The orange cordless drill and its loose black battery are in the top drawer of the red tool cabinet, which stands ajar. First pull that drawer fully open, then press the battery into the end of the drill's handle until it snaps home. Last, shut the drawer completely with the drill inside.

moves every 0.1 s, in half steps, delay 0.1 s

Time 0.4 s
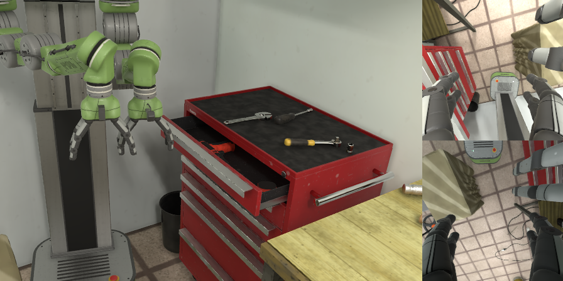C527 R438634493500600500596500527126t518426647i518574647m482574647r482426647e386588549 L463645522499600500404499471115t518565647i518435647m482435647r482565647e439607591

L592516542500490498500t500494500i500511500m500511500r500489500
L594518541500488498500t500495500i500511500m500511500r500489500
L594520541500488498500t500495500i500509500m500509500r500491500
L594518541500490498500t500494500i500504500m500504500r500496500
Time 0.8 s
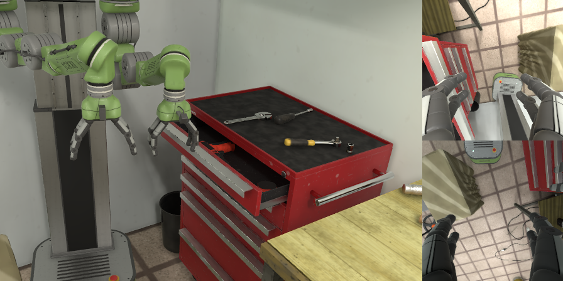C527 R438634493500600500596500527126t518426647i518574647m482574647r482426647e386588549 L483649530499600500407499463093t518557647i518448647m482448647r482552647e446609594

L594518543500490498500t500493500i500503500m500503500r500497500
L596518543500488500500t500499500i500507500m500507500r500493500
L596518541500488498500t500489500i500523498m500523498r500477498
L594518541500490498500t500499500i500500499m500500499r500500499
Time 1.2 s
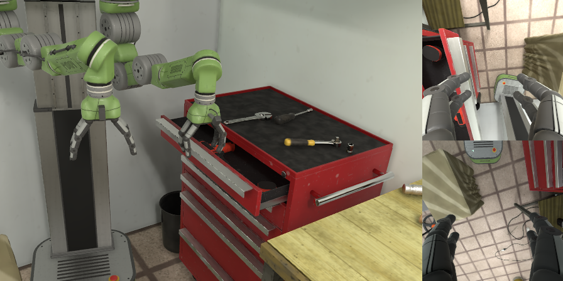C527 R438634493500600500596500527126t518426647i518574647m482574647r482426647e386588549 L504653538499600500410499456082t518551647i518454647m482454647r482546647e456611596

L592520542500490498500t500498500i500494500m500494500r500506500
L592520540500490498500
L572530533500492498500i500494500m500494500r500506500
L546544523500494498500
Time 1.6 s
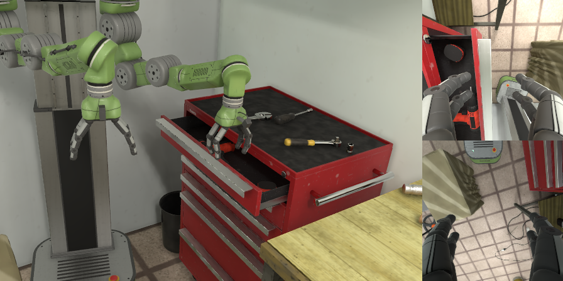C527 R438634493500600500596500527126t518426647i518574647m482574647r482426647e386588549 L524658547499600500414499449080t518548647i518452647m482452647r482548647e467612597

L520550513
R492498503 L505548505
L496534501
hold
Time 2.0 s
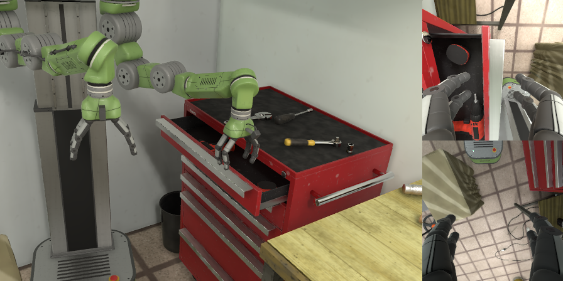C527 R438634493500600500596500527126t518426647i518574647m482574647r482426647e386588549 L529669549499600500415500448081t518548647i518452646m482452646r482548646e470617598

hold
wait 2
L498498502
L498502502t500497499i500504500m500504500r500496500
L496516501t500495499i500505500m500505500r500495500
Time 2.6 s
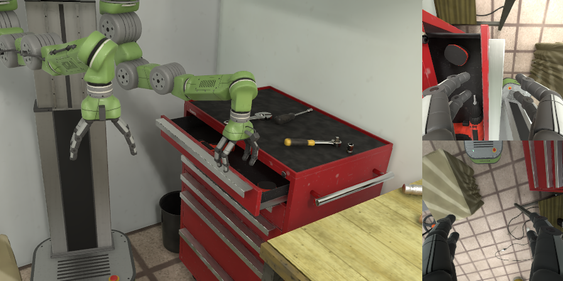C527 R438634493500600500596500527126t518426647i518574647m482574647r482426647e386588549 L529670548500600500415500448081t518548647i518452646m482452646r482548646e470618598

L496530499i500505500m500505500r500495500
L496540499t500496500i500505500m500505500r500495500
L498540498t500495500i500505500m500505500r500495500
L498538500i500505500m500505500r500495500
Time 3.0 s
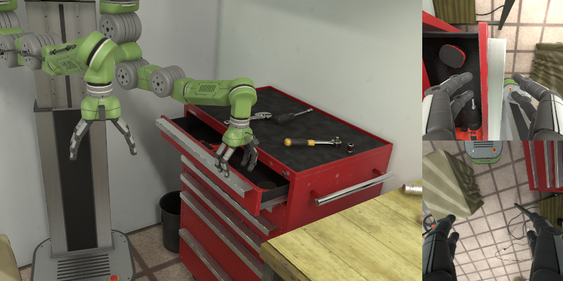C527 R438634493500600500596500527126t518426647i518574647m482574647r482426647e386588549 L529676548500600500415500448071t518543646i518457646m482457646r482543646e470622598

L496530501t500495500i500505500m500505500r500495500
L496516503t500495500i500505500m500505500r500495500
Lt500495500i500505500m500505500r500495500
Lt500496500i500505500m500505500r500495500
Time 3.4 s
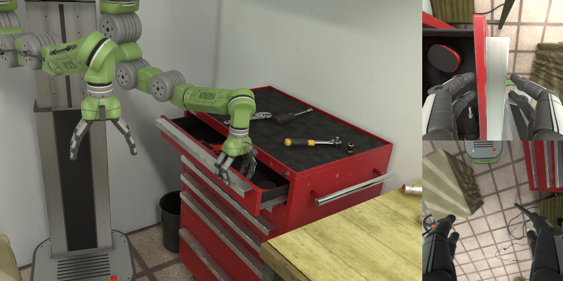C527 R438634493500600500596500527126t518426647i518574647m482574647r482426647e386588549 L529683548500600500415500448059t518537646i518462646m482462646r482538646e470625598

L494498499t500496500i500505500m500505500r500495500
L480498491t500496500i500505500m500505500r500495500
L465498482t500496500i500499500m500501500r500495500
L444498471t500496500i500501500m500501500r500495500
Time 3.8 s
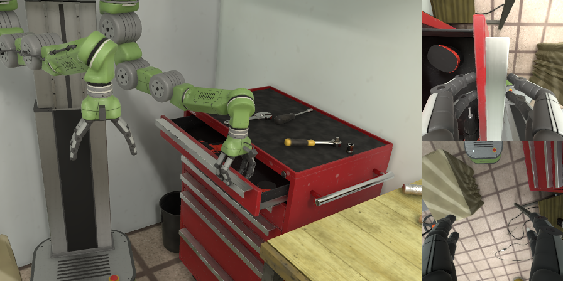C527 R438634493500600500596500527126t518426647i518574647m482574647r482426647e386588549 L528682547500600500415500448052t518532646i518465647m482465647r482532647e469625598

L431498461t500496500r500499500
L422498456t500496500i500501500m500501500r500501500
L420498454t500496500i500501500m500501500
L422498456t500494499i500511498m500511498r500490498
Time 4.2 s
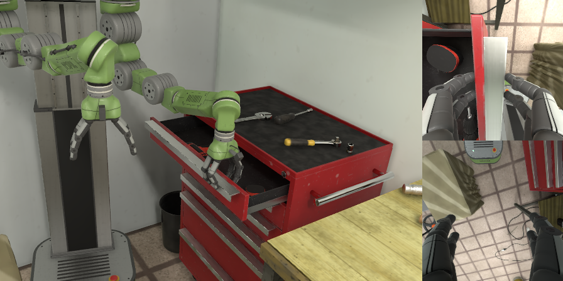C527 R438634493500600500596500527126t518426647i518574647m482574647r482426647e386588549 L516682539500600500415500448050t518528646i518462647m482463647r482530647e462628596

L424498458t500484495i500527493m500527493r500473492
L426498458t500474489i500542485m500542485r500461483
L424498458t500472488i500543484m500543484r500461482
L424498458
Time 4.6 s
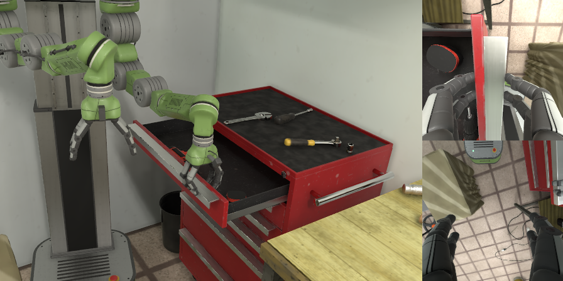C527 R438635493500600500596500527126t518426647i518574647m482574647r482426647e386588549 L500683530500600500415500448046t518526646i518464646m482465646r482527646e455629593

L422496458t500474489
L424496458r500463483
L426496459
L438496468
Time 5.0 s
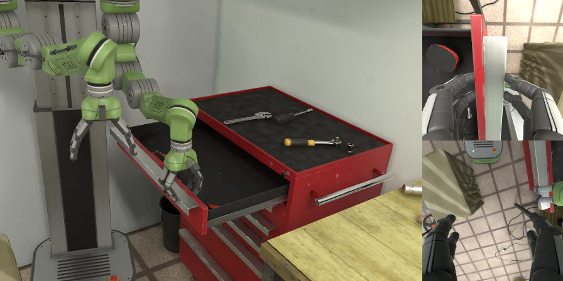C527 R438635493500600500596500527126t518426647i518574647m482574647r482426647e386588549 L485683520500600500415500448046t519526646i518464646m482465646r482526646e449630589

L451496476
L467496485
R495498507 L476496492
L481496495
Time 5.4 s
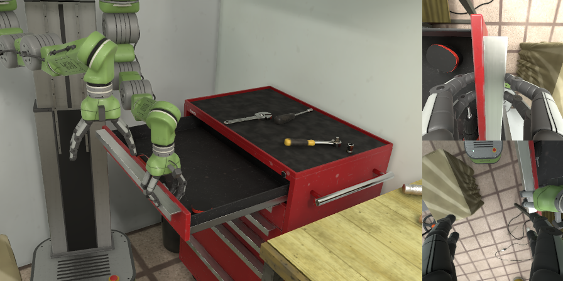C527 R438635493500600500596500527126t518426647i518574647m482574647r482426647e386588549 L474683514500600500415500448046t519526646i518464646m482465646r482526646e445630585

L481496495
L486496498
hold
hold
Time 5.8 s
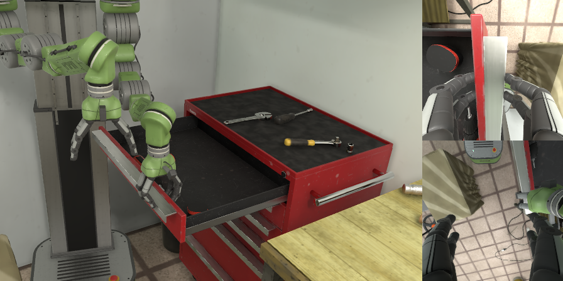C527 R439635493500600500596500527126t518426647i518574647m482574647r482426647e386588549 L472683512500600500415500448046t519526646i518464646m482465646r482526646e444629584

R493498505 L496496503500500500500
hold
hold
hold
R480502503498486498500t500502500i500498500m500498500r500502500 Lt500479492i500535489m500535489r500469488
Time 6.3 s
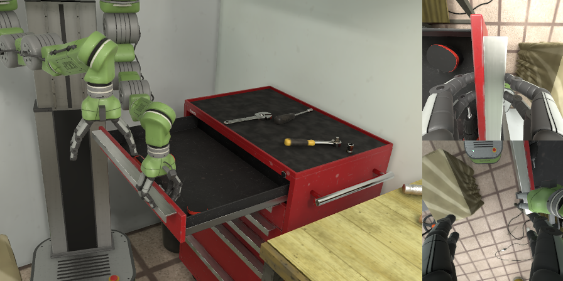C527 R438635493500600500596500527126t518426647i518574647m482574647r482426647e386588549 L472683512500600501415501448046t519526646i518464646m482465646r482526646e444629584

R468508501495472497500t500508500i500492500m500492500r500508500 Lt500492498i500514498m500514498r500487497
R456514501495460497500t500512500i500488500m500488500r500512500 Lt500501500i500499500m500499500r500500501
R452514502493452497500t500511500i500489500m500489500r500511500 L494492503t500501500i500499500m500499500r500501500
R456516503491446497500t500508499i500489499m500489499r500511499 L494472503t500502500i500499500m500499500r500502500
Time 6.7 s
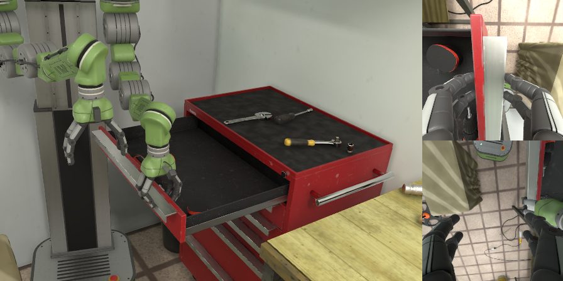C527 R432637493502600497588499548112t518436647i518564647m482564647r482436647e382594550 L471682512500600501415501448049t519527646i518462647m482462647r482527647e444629584

R464514506492444499500t500506500i500489500m500489500r500511500 L497450505498496500500t500502500i500499500m500499500r500502500
R471512509492444499500t500505500i500489500m500489500r500511500 L505436505494482501500t500507500i500497500m500498500r500506500
R478512512492444499500t500506500i500495500m500495500r500505500 L513438508494468499500t500513500i500491500m500491500r500514500
R482512513490444502500t500507500i500496500m500496500r500504500 L518460511492454499500t500518501i500486500m500486500r500519500
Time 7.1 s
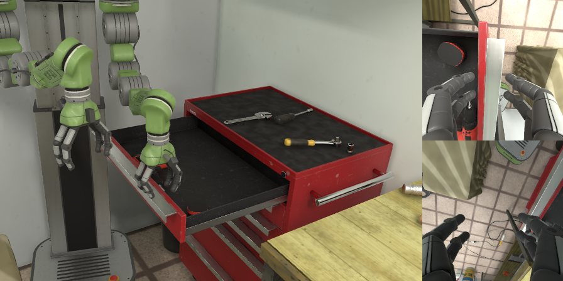C527 R426640493506600492561502579092t518444647i518552647m482552647r482448647e376602554 L472672512500600498420499441056t519531646i518459647m482460647r482531646e444626584

R482512511490446502500t500508500i500496500m500496500r500504500 L518484511490446502500i500490500m500489500
R482512513490446502500t500500501i500493500m500493500r500507500 L520498511488444504500i500496500m500495500
R482512513490444502500t500509500i500478498m500478498r500522498 L520500511488444504500t500503500i500501500m500501500
R482512513488444502500t500501500i500499500m500499500r500501500 L518502511488444504500i500503500m500503500
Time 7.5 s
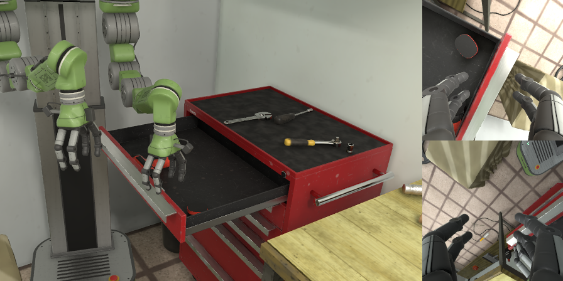C527 R423643495509599488525510596080t518449647i518546647m482546647r482454647e371607559 L476669514501600491448492415083t519547647i518449647m482449647r482547647e445628587

R482512513488446502500t500507500i500495500m500495500r500505500 L518500511487444504500
R482512513487446504500t500499500i500511501m500511501r500489501e479512522 L518502513487444506500t500501500
R482512511487446504500i500507500m500507500r500493500 L516500512487444508500
R482512511487448504500 L518502511487444510500
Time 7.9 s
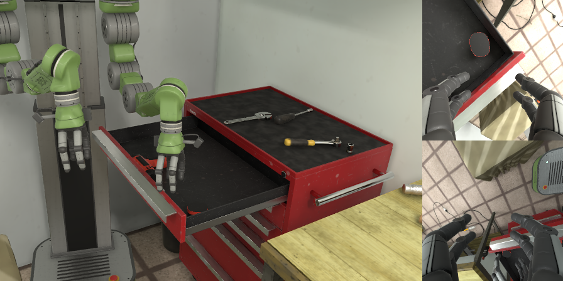C527 R420646498513598483484519597072t518455647i518542647m482542647r482458647e367612564 L480670516502598482487482402081t519548647i518451647m482451647r482548646e446635591

R484510511488452504500 L518500509487444510500
R487508510491462506500 L518502511487444510500
R491504506492474503500 L518502511488446512500
R494502503496486501500 L520502511486446514500
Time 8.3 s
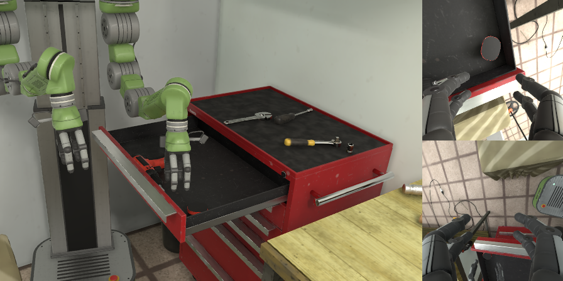C527 R417648499516597480454525585077t518453647i518547647m482547647r482453647e362615568 L485670518503597474529474408081t519548647i518451647m482451647r482548646e447640595

L518500511486446514500
R496498503 L518502509486446516500
R496498503500500500500 L518502511487446518500
L518500511487446518500
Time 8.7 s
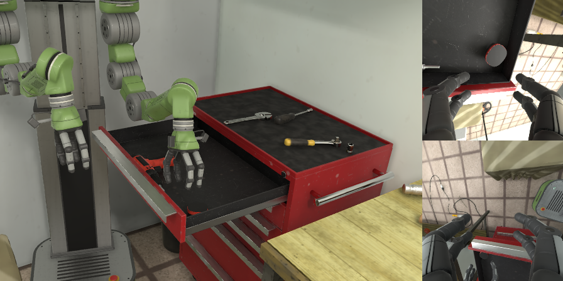C527 R417648499516597480451526583077t518453647i518547647m482547647r482453647e362616569 L489671519504594466565472430081t519548647i518451647m482451647r482548646e448645598

L518500511487448518500
L518502509485448521500
L518502509485448521500
L518500511486450523500
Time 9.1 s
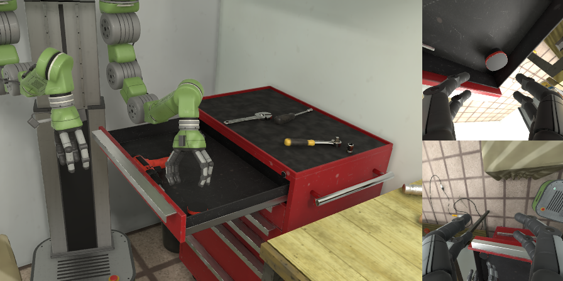C527 R417648499516597480450526583077t518453647i518547647m482547647r482453647e362616569 L494672521505591459590478463081t519548647i518451647m482451647r482548646e449649602

L518502511486450523500
L516506512486452523500
L514514510487456522500
L511532508491468518500
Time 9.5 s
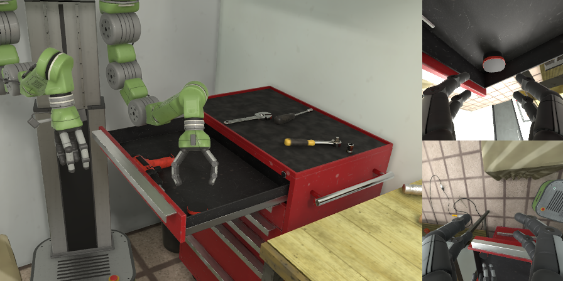C527 R417648499516597480451526583077t518453647i518547647m482547647r482453647e362616569 L498673523506587451600492500081t519548647i518451647m482451647r482548646e450652606

L507548505494478511500
L503550504
L498542502498496500500
L496526501
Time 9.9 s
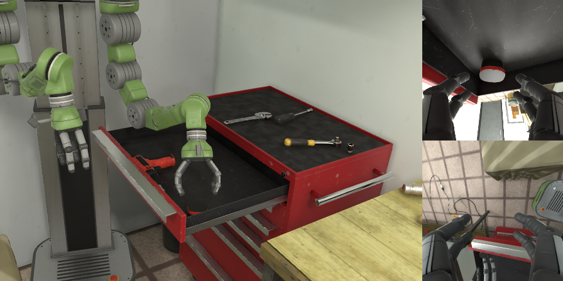C527 R417648499516597480451526583077t518453647i518547647m482547647r482453647e362616569 L500682523507586449599500513081t519548647i518451647m482451647r482548646e448656609

hold
hold
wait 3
R494498503 L496496503
hold
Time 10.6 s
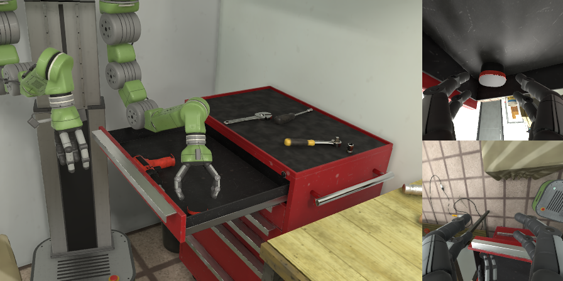C527 R417648499516597480451526583077t518453647i518547647m482547647r482453647e362616569 L500685523507586449599500514081t519548647i518451647m482451647r482548646e447658610

L496496503
R496498503
hold
L498500500t500498500i500502500m500502500r500497500
L497512496t500496500i500505500m500504500r500495500
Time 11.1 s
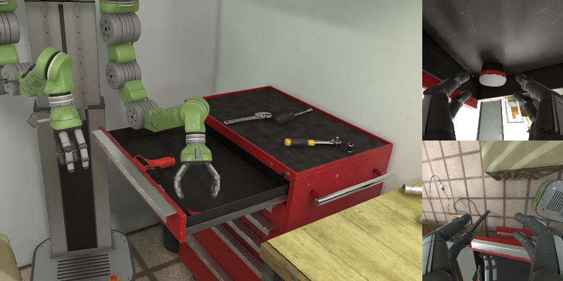C527 R416648500516597480451526583077t518453647i518547647m482547647r482453647e361616569 L499684523507586449599500514081t519548647i518451647m482451647r482548646e447658610

L496526490r500495500
L496532487t500497500i500505500m500504500r500495500
L498532486t500498500i500505500m500504500r500495500
L498528486t500497500i500505500m500505500r500495500
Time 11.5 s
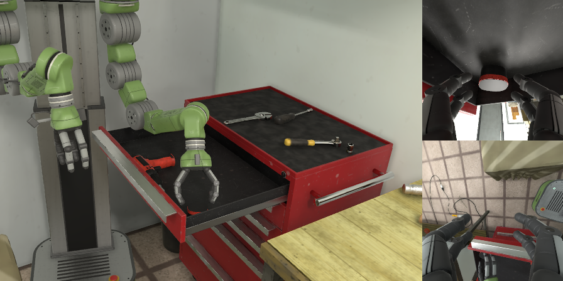C527 R416648500516597480451526583077t518453647i518547647m482547647r482453647e361616569 L499689521507586449599500514073t519545647i518456647m482455647r482543646e447658610

L498526488t500496500i500505500m500505500r500495500
L499514492t500495500i500505500m500505500r500495500
Lt500495500i500505500m500505500r500495500
Lt500495500i500505500m500505500r500495500
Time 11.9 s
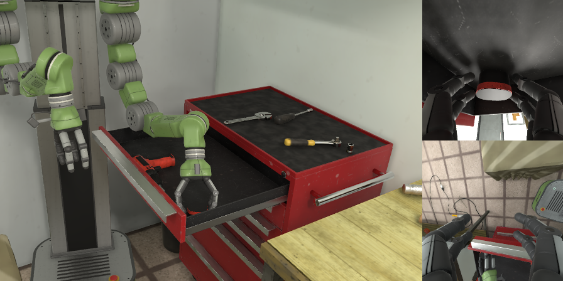C527 R416648500516597480451526583077t518453647i518547647m482547647r482453647e361616569 L499695519507586449599500514064t519541647i518461647m482460647r482538646e447659609

Lt500495500i500505500m500505500r500500501e502518498
Lt500495500i500505500m500505500r500501500
Lt500495500i500505500m500505500e502514498
Lt500495500i500505500m500500499e502512498
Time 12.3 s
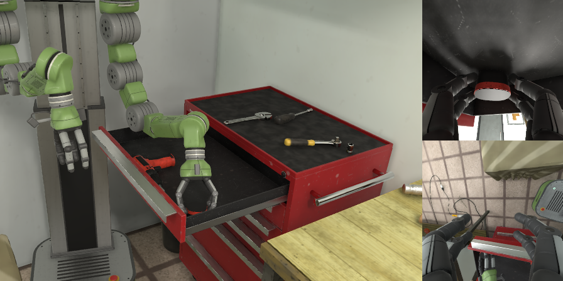C527 R416648500516597480451526583077t518453647i518547647m482547647r482453647e361616569 L499695519507586449599500514052t519535647i518467647m482465647r482536647e447659609

Lt500499500i500502500
Lt500489497i500515496m500517496r500484497
Lt500479493i500530489m500533490r500468491
Lt500471489i500540482m500543483r500457484
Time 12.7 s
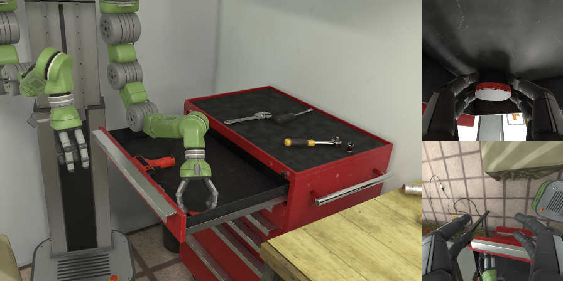C527 R416648500516597480451526583077t518453647i518547647m482547647r482453647e361616569 L499695519507586449599500514045t519531647i518470647m482466646r482536647e447659609

Lt500474490r500457483
Lt499476491i500536484r500456483
hold
L496496503t499478492
R496490503 L496488503r500457483
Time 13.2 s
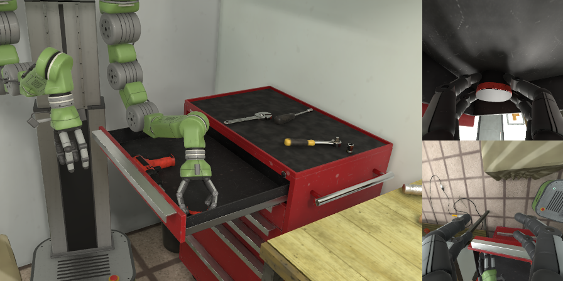C527 R416648500516597480451526583077t518453647i518547647m482547647r482453647e361616569 L500695518507586449599500514037t519526645i518473646m482469646r482535646e447659609

R496474503e502476498 L496472501e503490495
R496464503e502468498 L498462500e503482495
R496470503e504472497 L498466502e503478495
R496478503e504480497 L498476502e502480498
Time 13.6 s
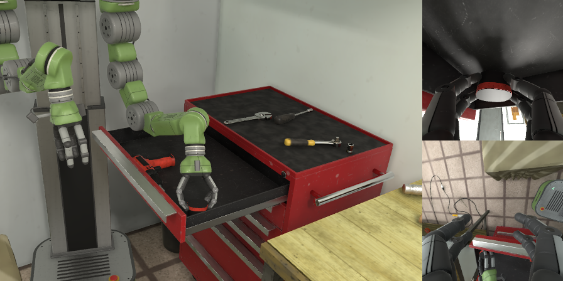C527 R416644500516597480450526583078t518453647i518547647m482547647r482453647e361612569 L499691518507586449599500514037t520526645i518474646m482469646r482535646e447658608

R498482502e502482498 L498480502e502480498
R498480500e502480498 L498478500e500480498
R496480501e502480498 L498476502e500480498
R496480503e502482498 L496478503e500480498
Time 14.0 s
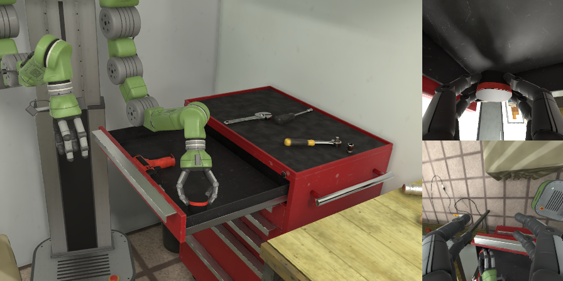C527 R417640500516597480451526583078t518453647i518547647m482547647r482453647e361607569 L499686519507586449599500514037t520526645i518474646m482469646r482535646e447653608

R496478503e502480498 L496476503e500480498
R496478503e502480498 L496478501e502480498
R496480503e502482498 L498478500e502480498
R496482503e502482498 L498480502e500480498
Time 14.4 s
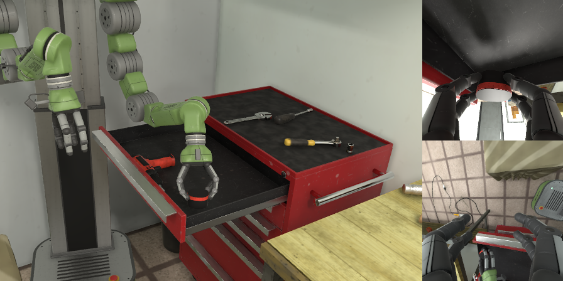C527 R416635500516597480451526583078t518453647i518547647m482547647r482453647e361603569 L499682519507586449599500514037t520526645i518474646m482469646r482535646e447649608

R496480501e502480498 L498476502e502480498
R496480501e502482498 L496478503e500480498
R496480503e502480498 L496478503e500480498
R496482503e502482498 L496482503e500480500
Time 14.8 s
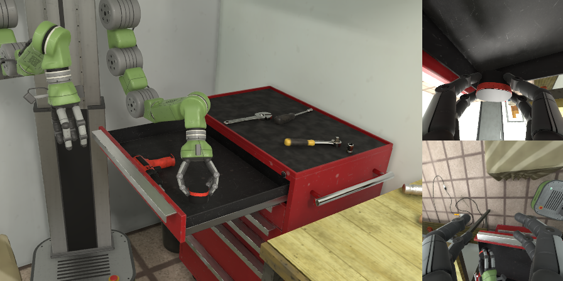C527 R416631500516597480451526583078t518453647i518547647m482547647r482453647e361599569 L499678519507586449599500514037t520526645i518474646m482469646r482535646e447645608

Re502488498 Le500482500
hold
hold
L498496500i501536484m501540483r501457483
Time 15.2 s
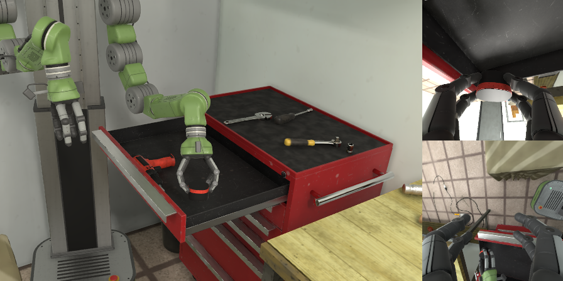C527 R416629500516597480451526583078t518453647i518547647m482547647r482453647e361597569 L499676519507586449599500514037t520526645i518474646m482469646r482535646e447642609

Re502498498 Li501536484m501540483r501457483e502498498
Li501536484m501540483r501457483
Li501536484m501540483r501457483
L494496515505502493500t499479493i501536484m501540482r501457483
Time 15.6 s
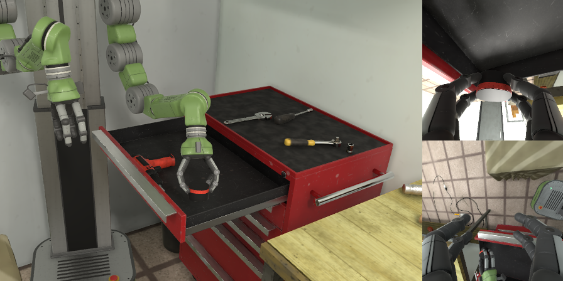C527 R416629499516597480451526583078t518453647i518547647m482547647r482453647e361597569 L499676518507586449599500514037t520526645i518474646m482469646r482535646e447642608

L488496536512508484500i501536484m501540482r501457483
L482498562522516474500i501536484m501540482r501457483
L477498583531522465500i501536484m501540482r501458483
L473498594536524462500i501536484m501540482r501458483
